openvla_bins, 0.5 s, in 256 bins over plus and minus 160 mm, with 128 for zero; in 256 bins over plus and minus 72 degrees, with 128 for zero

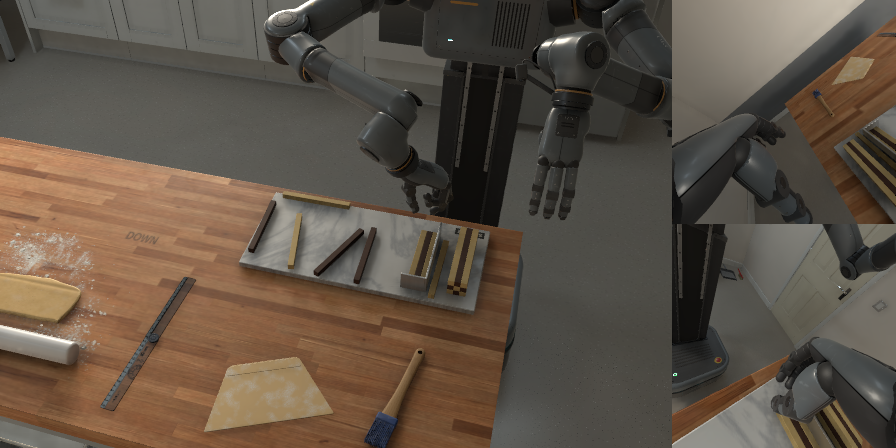R 178 -38 1466, -1 73 69, 98 -13 16, 19, tips 16 29 124, 25 64 125, 6 64 125, -13 40 66. L 353 -64 1227, 2 72 69, 27 -67 69, 96, tips 17 13 122, 29 -106 123, 6 -107 125, -18 -107 121. Base. Camera 1979, -2 -72 -69

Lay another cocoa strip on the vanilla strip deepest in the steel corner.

27 115 140 129 139 142 50 128 128 128 128 128 128 128 128 128 128 128 128 128 128 128 128 128 128 255 128 128 128 128 128 128 128 128 128 128 128 128 128 128 128
